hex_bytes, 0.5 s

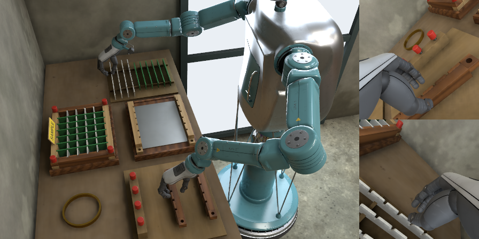R -327 994 1368, 0 100 0, -97 0 -23, 12, tips 15 33 124, 21 60 125, 4 60 125. L -18 995 709, 0 100 0, 97 0 23, 33, tips 15 -23 124, 21 -71 125, 4 -71 125. Base. Camera 1065, 0 69 73, 100 0 0

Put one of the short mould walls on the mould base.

800800800800800800DF68008008008008008008008008008127F68C67F981B7E4A69800800800800800800800800800800800800
